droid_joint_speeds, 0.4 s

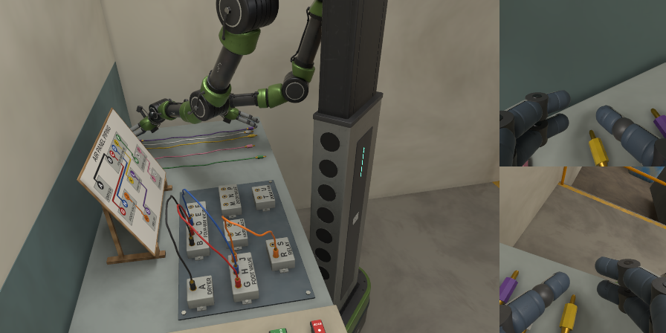R joints -27 10 75 -46 -104 -156, 396 -186 68, -60 -59 -53, -80 47 38, 23, tips 0 -20 146, 12 19 147, -12 20 147. L joints -9 28 49 3 -27 90, 782 191 68, 67 52 -53, 36 -85 -38, 23, tips 0 20 145, 12 -19 147, -12 -19 147. Torso joints 724. Base. Camera -531 1032 822, 52 -66 -54, -81 -59 -6

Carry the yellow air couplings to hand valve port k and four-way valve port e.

[-0.04, 0.12, -0.27, 0.02, 0.07, 0.13, 0.82, 0.000, 0.000, 0.000, 0.000, 0.000, 0.000, 0.000, 0.000, 0.000, -0.03, -0.08, 0.03, 0.07, 0.07, -0.09, 0.82, 0.000, 0.000, 0.000, 0.000, 0.000, 0.000, 0.000, 0.000, 0.000, 0.000, 0.000, 0.000, 0.000]
